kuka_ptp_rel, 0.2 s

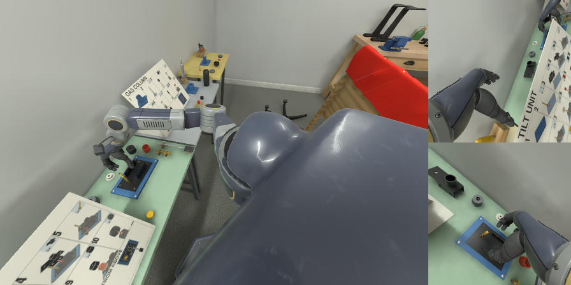R joints 38 71 -79 80 73 -69 11, 553 -116 107, -23 5 -97, 84 51 -18, 60, tips 15 9 125, 24 84 125, 6 84 125, -10 40 66, -21 39 60. L joints 83 79 -44 110 92 -99 3, 387 345 325, 0 0 -100, -94 35 0, 96, tips 15 12 123, 21 -106 124, 4 -106 125, -13 -107 122, -28 -104 102. Torso joints 568. Base. Head -57 50. Camera 74 -64 625, 34 -54 -77, -84 -54 0

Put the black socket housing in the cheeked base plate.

R: PTP_REL {A1 -3.72, A2 3.00, A3 0.68, A4 -0.99, A5 4.14, A6 -0.46, A7 -10.12}
R: GRIP(48.5)
R: SET_thumb({thumb_x 0.1, thumb_y 12.9, thumb_z -0.9})
R: SET_index({index_x -0.4, index_y -4.3, index_z 0.0})
R: SET_middle({middle_x 0.0, middle_y -4.2, middle_z -1.0})
R: SET_ring({ring_x 0.0, ring_y -0.1, ring_z -1.4})
R: SET_little({little_x 0.0, little_y 1.0, little_z -1.9})
L: PTP_REL {A1 -0.03, A2 0.14, A3 0.10, A4 -0.04, A5 0.11, A6 -0.06, A7 0.08}
